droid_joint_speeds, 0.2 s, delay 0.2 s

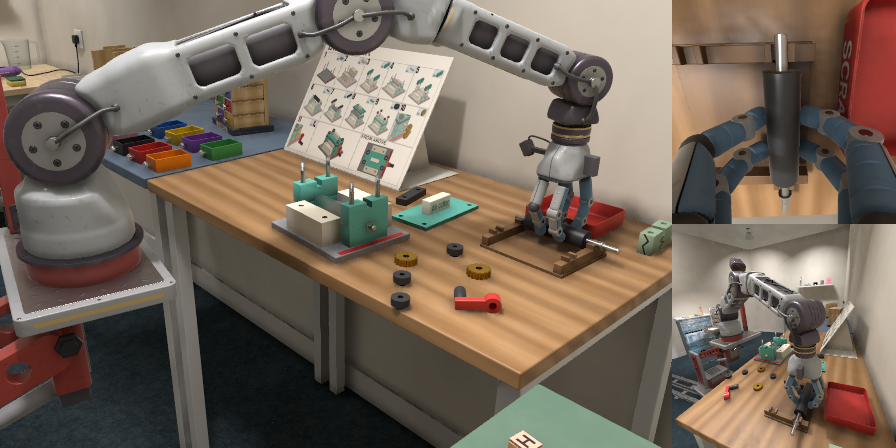R joints 19 64 47 0 68 -28, 1014 -248 855, 0 0 -100, 99 16 0, 25, tips 18 -21 146, 18 20 146, -18 20 146, -18 -21 146. Torso joints 383. Base. Camera 182 -938 1279, 46 80 -38, 87 -50 0

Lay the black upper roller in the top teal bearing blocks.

[-0.07, -0.55, 0.86, 0.00, -0.31, 0.07, 0.92, 0.000, 0.000, 0.000, 0.000, 0.000, 0.000, 0.000, 0.000, 0.000, 0.000, -0.002, 0.008, 0.000, 0.000, 0.000, 0.00]
